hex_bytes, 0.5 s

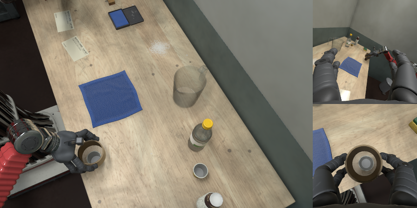R -187 830 220, 54 84 3, 5 1 -100, 74, tips 19 -48 147, 18 42 146, -18 43 146, -18 -47 147. L -316 549 765, 52 10 -85, -74 -43 -51, 126, tips 18 74 147, 18 -74 147, -18 -74 147, -18 74 147. Camera 924, 3 90 44, 100 -4 0

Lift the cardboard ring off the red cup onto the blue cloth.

93B4557438A17F96FC86D800800800800800800800800800800800800800800800800800800000800800800800800800800800800800800800
